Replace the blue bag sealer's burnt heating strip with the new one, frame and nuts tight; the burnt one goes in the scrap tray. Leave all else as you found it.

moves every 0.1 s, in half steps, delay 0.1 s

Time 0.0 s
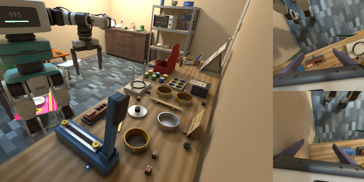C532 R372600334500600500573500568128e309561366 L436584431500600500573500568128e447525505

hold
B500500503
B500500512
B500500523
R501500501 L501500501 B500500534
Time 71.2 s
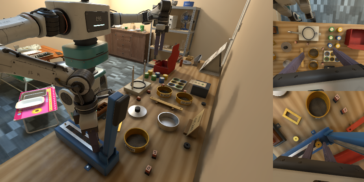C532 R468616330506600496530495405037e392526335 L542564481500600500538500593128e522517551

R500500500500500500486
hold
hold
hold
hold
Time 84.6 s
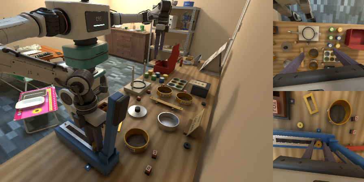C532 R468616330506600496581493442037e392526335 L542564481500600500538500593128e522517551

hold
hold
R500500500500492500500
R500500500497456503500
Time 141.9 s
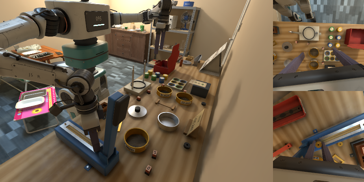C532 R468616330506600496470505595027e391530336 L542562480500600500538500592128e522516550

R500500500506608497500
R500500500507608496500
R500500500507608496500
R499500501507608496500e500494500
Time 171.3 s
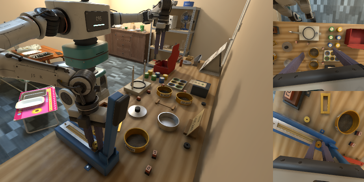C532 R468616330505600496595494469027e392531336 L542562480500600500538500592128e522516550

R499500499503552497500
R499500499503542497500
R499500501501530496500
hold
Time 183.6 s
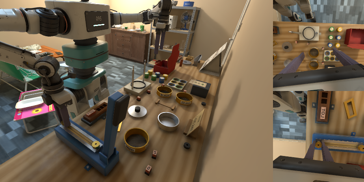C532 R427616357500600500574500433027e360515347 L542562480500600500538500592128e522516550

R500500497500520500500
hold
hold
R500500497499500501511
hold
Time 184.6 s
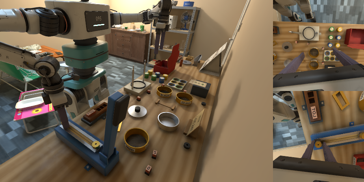C532 R427616357500600500561500421038e360515347 L542562480500600500538500592128e522516550

R500500500501430499500
R500500500501402499500
R500500500500392500500e500502500
R500500500500390500500
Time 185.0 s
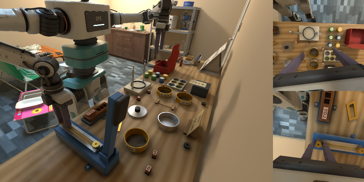C532 R427616357500600500590500456038e360514347 L542562480500600500538500592128e522516550

R500500500500392500500
R499500499500392500500
R500500500500390500500
R500500500500390500500
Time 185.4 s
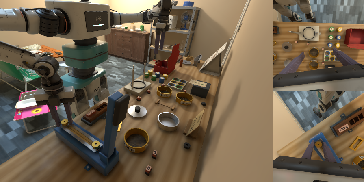C532 R427616357500600500593500537038e361514347 L542562480500600500538500592128e522516550

R501500501499392499500e500500500
R500500500499392499500
R500500500500390500500
R500500500500392500500
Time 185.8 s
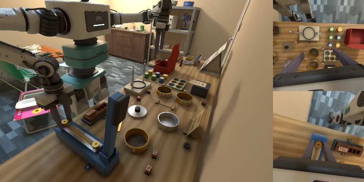C532 R427616357501600500535500594038e361513347 L542562480500600500538500592128e522516550

R500500500500392500500
R499500499499390501500e501500499
R500500500500390500500
R500500500500392500500
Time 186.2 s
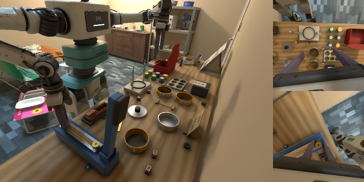C532 R427616357500600500453500588038e362512347 L542563480500600500538500592128e522516550

R500500500500392500500
R500500500500392500500e497500500
R500500500500392500500
R500500500500390500500
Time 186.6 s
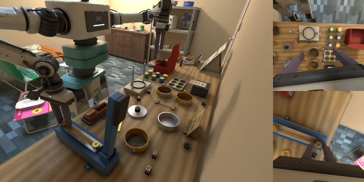C532 R427616357500600500403500525038e362512347 L542562480500600500538500592128e522516550

R500500500500390500500
R500500500501392499500
R500500500501392499500e499500501
R500500500499390499500
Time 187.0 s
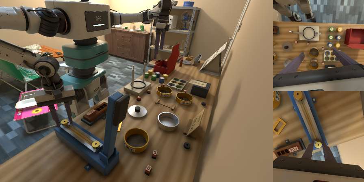C532 R427616357500600500417500444038e363511346 L542562480500600500538500592128e522516550

R500500500499390499500
R500500500500416500500
R501500499500462500500
R500500500
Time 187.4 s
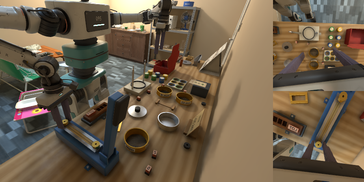C532 R427616357500600500479500402038e363510346 L542562480500600500538500592128e522516550

R500500500500500500500
hold
R500500500500500500486
hold
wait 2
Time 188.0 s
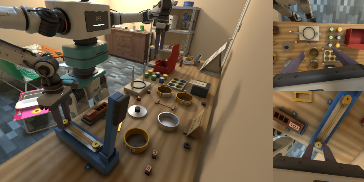C532 R427616357500600500482500402034e363510346 L542562480500600500538500592128e522516550

hold
hold
R499500499500526500500
R499500499500570500500
R499500499500598500500
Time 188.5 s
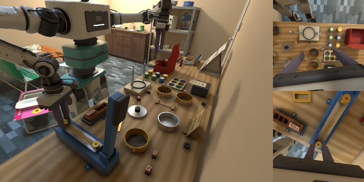C532 R427616357500600500475500403027e363510346 L542562480500600500538500592128e522516550

R500500500500608500500e496508501
R500500500500610500500
R500500500500608500500
R500500500501608501500
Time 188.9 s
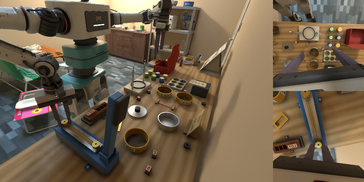C532 R427616357501600500413500450027e362511347 L542562480500600500538500592128e522516550

R500500500501610501500
R500500500500610500500e496508501
R500500500500608500500
R500500500500608500500
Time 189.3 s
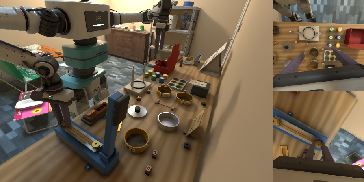C532 R427616357500600500405500531027e362512347 L542562480500600500538500592128e522516550

R500500500500610500500
R500500500500610500500
R500500500500608500500e496508501
R501500499500608500500
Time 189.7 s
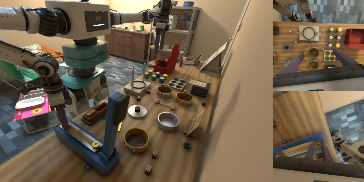C532 R427616357501600500460500592027e362512347 L542562480500600500538500592128e522516550

R501500499500610500500
R501500499500610500500
R501498499500608500500
R501498499500608500500
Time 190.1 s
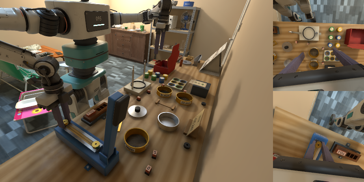C532 R427616357500600500541500591027e361513347 L542562480500600500538500592128e522516550

R501498499500610500500e496506501
R501498499500610500500
R500498497500610500500
R499498499500608500500
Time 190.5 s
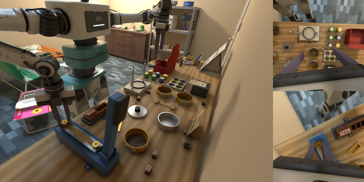C532 R427616357500600500595500531027e361514347 L542562480500600500538500592128e522516550

R499498499500608500500e494506503
R499498499500610500500
R500498497500610500500
R499498499500584500500
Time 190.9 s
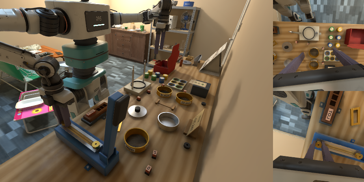C532 R427616357500600500587500450027e360515347 L542562480500600500538500592128e522516550

R499498499500540500500
hold
hold
R499498499499500501510
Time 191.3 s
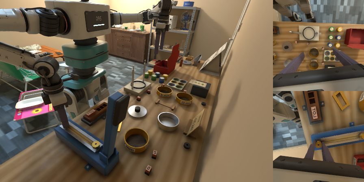C532 R427616357500600501561500421027e360515347 L542562480500600500538500592128e522516550

hold
hold
hold
hold
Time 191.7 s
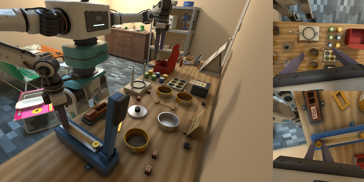C532 R427616357500600500561500421034e360515347 L542562480500600500538500592128e522516550

hold
R501500501500492500500
R501500501500452500500
R500500500500412500500e500500500
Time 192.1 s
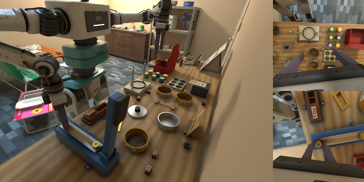C532 R427616357500600500563500422037e360515347 L542562480500600500538500592128e522516550

R500502500500394500500
R500500500500392500500
R500500500500392500500
R499500501500390500500e500500500
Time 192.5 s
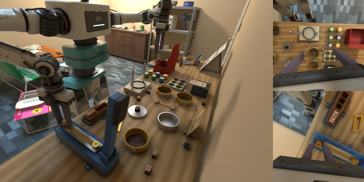C532 R427616357500600500599500485037e361514347 L542562480500600500538500592128e522516550

R500500500500390500500
R501500499500392500500
R500500500500392500500
R500500500500390500500e500498500
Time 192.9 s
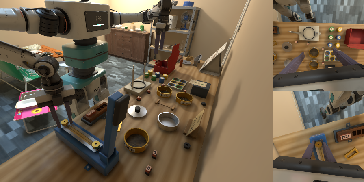C532 R427616357500600500577500564037e361514347 L542562480500600500538500592128e522516550

R500500500500390500500
R500500500500392500500
R500500500500392500500
R500500500500392500500e501500499
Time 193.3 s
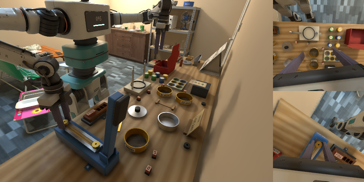C532 R427616357500600500504500600037e361513347 L542562480500600500538500592128e522516550

R500500500500392500500
R500500500499390499500
R499500501499390499500
R500500500500392500500e497500500
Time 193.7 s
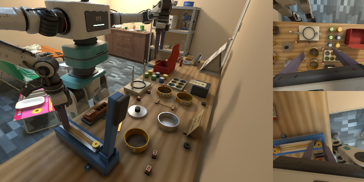C532 R427616357500600500428500570037e362512347 L542562480500600500538500592128e522516550

R499500499500392500500
R500500500500390500500
R500500500500390500500
R500500500500392500500
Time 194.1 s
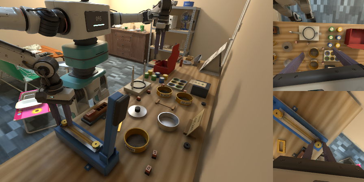C532 R427616357500600500400500493037e362511347 L542562480500600500538500592128e522516550

R500500500499392499500
R500500500500390500500e497502500
R500500500500392500500
R501500499500400500500
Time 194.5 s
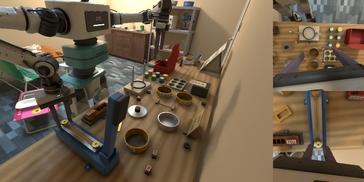C532 R427616357500600500438500421037e363511346 L542562480500600500538500592128e522516550

R500500500500438500500
R500500500500478500500
hold
hold
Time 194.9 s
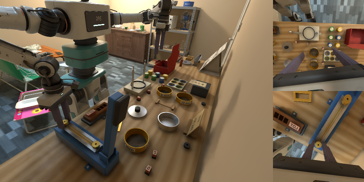C532 R427616357500600500482500402037e363510346 L542562480500600500538500592128e522516550

R500500500500502500487
hold
R500500500500500500500
hold
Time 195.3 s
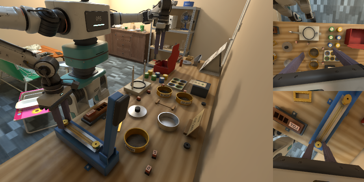C532 R427616357500600500482500402036e363510346 L542562480500600500538500592128e522516550

R499500499500508500500
R499500499500546500500
R499500499500588500500
R499500499500606500500
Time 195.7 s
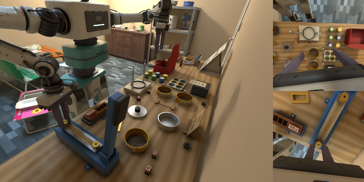C532 R427616357500600500467500405027e363510346 L542562480500600500538500592128e522516550

R500498500500608500500e496508501
R500498500500608500500
R500498500500610500500
R500498500500610500500
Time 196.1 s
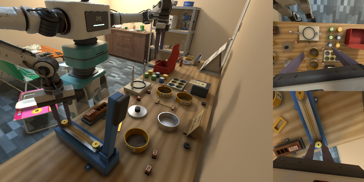C532 R427616357501600500409501459027e362511347 L542562480500600500538500592128e522516550

R500498500500608500500
R500498500500608500500e497508500
R500498500501610501500
R500498500501610501500
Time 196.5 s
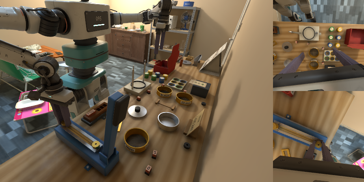C532 R427616357501600500409501541027e362512347 L542562480500600500538500592128e522516550

R500498500500610500500
R500498500500608500500
R500498500500608500500e496508501
R501498499500610500500
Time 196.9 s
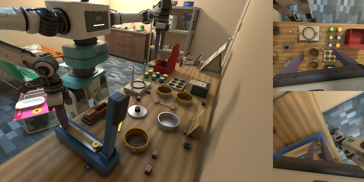C532 R427616357500600500469500595027e362512347 L542562480500600500538500592128e522516550

R501498499500610500500
R501498499500608500500
R501498499500608500500
R501498499500610500500e496508501
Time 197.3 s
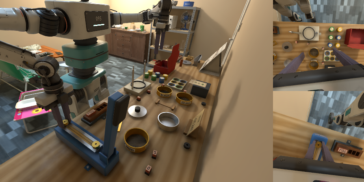C532 R427616357500600500550500587027e361513347 L542562480500600500538500592128e522516550

R500498497500610500500
R500498497500608500500
R500498497500608500500
R500498497500610500500
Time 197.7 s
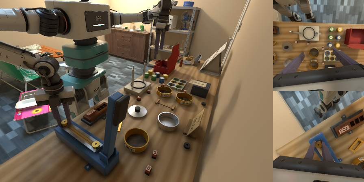C532 R427616357500600500598500521027e361514347 L542562480500600500538500592128e522516550

R500498497500610500500e496506501
R500498497500610500500
R500498497499602501500
R499498499499562501500
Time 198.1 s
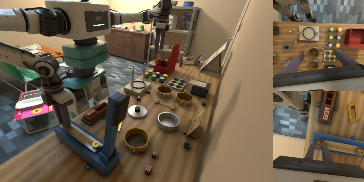C532 R427616357500600500581500441027e360515347 L542562480500600500538500592128e522516550

R499498499500522500500
hold
hold
R499498499500498500510
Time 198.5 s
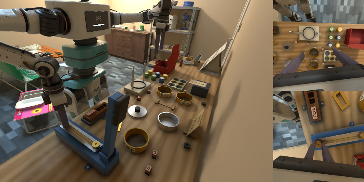C532 R427616357500600500561500421027e360515347 L542562480500600500538500592128e522516550

hold
hold
hold
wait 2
R500500500500476500500
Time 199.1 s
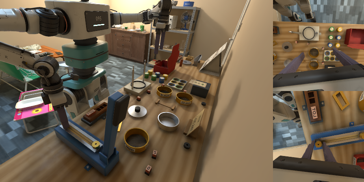C532 R427616357500600500561500421037e360515348 L542562480500600500538500592128e522516550

R500500500500430500500
R500500500500400500500e501502499
R500500500500392500500
R500500500500392500500
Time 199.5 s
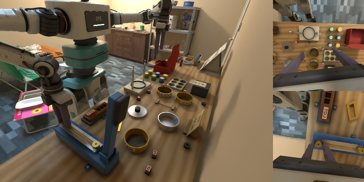C532 R427616357500600500590500456037e360515347 L542562480500600500538500592128e522516550

R499500501500392500500
R501500501500390500500
R500500500500390500500e500502500
R500500500499392499500
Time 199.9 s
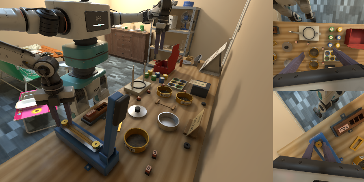C532 R427616357500600500593500537037e361514347 L542562480500600500538500592128e522516550

R500500500499392499500
R500500500500392500500
R500500500500392500500
R500500500500390500500
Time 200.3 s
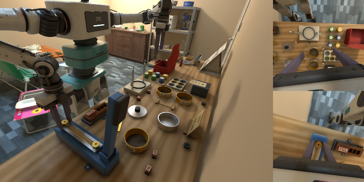C532 R427616357501600500535500594037e361513347 L542562480500600500538500592128e522516550

R500500500500390500500e501502499
R500500500500392500500
R501500499500392500500
R500500500500390500500
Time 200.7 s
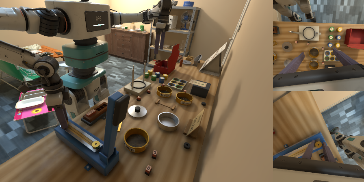C532 R427616357500600500454500589037e361512347 L542562480500600500538500592128e522516550

R500500500499390499500
R500500500499392499500e499502501
R500500500500392500500
R500500500500392500500
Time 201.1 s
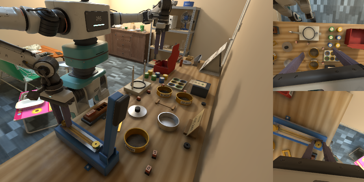C532 R427616357500600500403500525037e362512347 L542563480500600500538500592128e522516550

R499500501500392500500
R500500500500390500500
R500500500500390500500
R500500500500392500500e499500499
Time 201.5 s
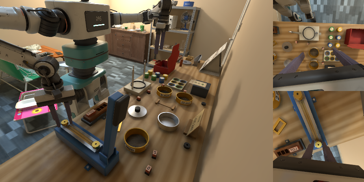C532 R427616357500600500417500444037e363511346 L542562480500600500538500592128e522516550

R500500500500392500500
R500500500500416500500
R500500500500460500500
hold
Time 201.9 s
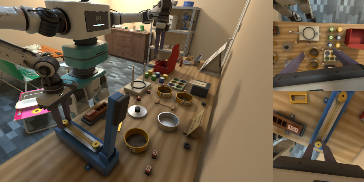C532 R427616357500600500478500402037e363511346 L542562480500600500538500592128e522516550

hold
R500500500500500500487
hold
hold
hold
